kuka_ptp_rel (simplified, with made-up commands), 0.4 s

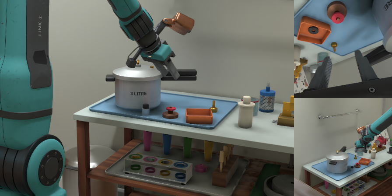R joints 17 1 131 -52 17 67, 643 -234 153, 50 -39 -77, 62 79 0, 45. Camera -851 -455 488, 95 19 -27, 20 -98 1

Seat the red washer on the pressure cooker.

PTP_REL {A1 -2.45, A2 2.31, A3 2.87, A4 -31.14, A5 4.23, A6 36.58}
